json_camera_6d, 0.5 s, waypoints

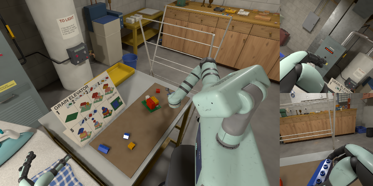R 240 7 1188, -33 0 94, 90 -30 31, 40, tips 13 2 105, 13 73 105, 5 37 57. L -234 166 414, 7 -57 82, 100 1 -8, 81, tips 13 10 103, 18 -89 104, 3 -89 105. Base. Camera 893, -1 -74 -68
{"right": {"position": [0.240, 0.007, 1.188], "rotation": [-0.285, -0.953, -0.103, 0.901, -0.303, 0.312], "gripper": 0.040, "thumb": [0.013, 0.002, 0.105], "index": [0.013, 0.073, 0.105], "middle": [0.005, 0.037, 0.057]}, "left": {"position": [-0.234, 0.166, 0.414], "rotation": [-0.033, -0.820, -0.572, 0.997, 0.014, -0.078], "gripper": 0.081, "thumb": [0.013, 0.010, 0.103], "index": [0.018, -0.089, 0.104], "middle": [0.003, -0.089, 0.105]}, "base": [0.000, 0.000, 0.000]}

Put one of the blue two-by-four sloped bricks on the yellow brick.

{"right": {"position": [0.141, 0.018, 1.138], "rotation": [-0.340, -0.932, -0.127, 0.855, -0.363, 0.372], "gripper": 0.026, "thumb": [0.014, 0.018, 0.104], "index": [0.014, 0.059, 0.105], "middle": [0.005, 0.037, 0.054]}, "left": {"position": [-0.234, 0.165, 0.414], "rotation": [-0.032, -0.819, -0.572, 0.997, 0.015, -0.078], "gripper": 0.081, "thumb": [0.013, 0.010, 0.103], "index": [0.018, -0.089, 0.104], "middle": [0.003, -0.089, 0.105]}, "base": [0.000, 0.000, 0.000]}
